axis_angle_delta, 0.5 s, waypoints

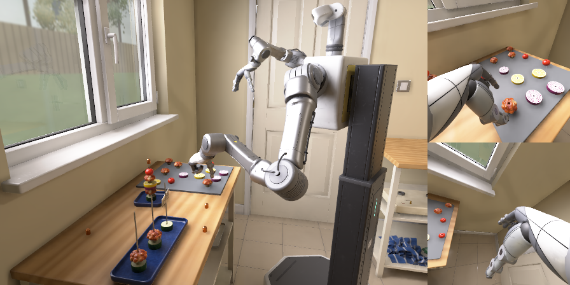R 559 -59 430, 0 0 -100, 100 0 0, 104, tips 9 -10 133, 25 112 135, 7 113 135, -11 113 131. L 439 373 84, 10 -41 -91, -97 -22 0, 43, tips 12 -10 134, 17 -92 136, 7 -47 80, -11 -44 71. Base. Camera -397 1192 536, 67 -70 -26, -73 -69 -1

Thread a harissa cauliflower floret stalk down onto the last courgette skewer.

right position: 0.0 0.0 0.0
left position: 0.2 -1.6 -3.5; gripper: 3.8; thumb: 0.1 -0.3 0.0; index: 0.0 0.5 0.0; middle: 0.0 0.0 0.0; ring: 0.0 0.0 -0.1
base: 0.0 0.0 0.0
